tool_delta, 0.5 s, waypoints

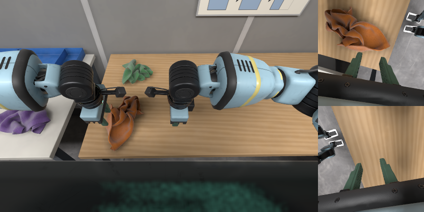R 57 443 296, 0 98 17, 1 -17 98, 41. L -190 445 300, 1 98 18, -2 18 -98, 41. Base. Head 0 52. Camera 1433, 0 79 62, 100 0 0

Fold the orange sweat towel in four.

R499500500499501500500 L501500500501500500500 B519557500
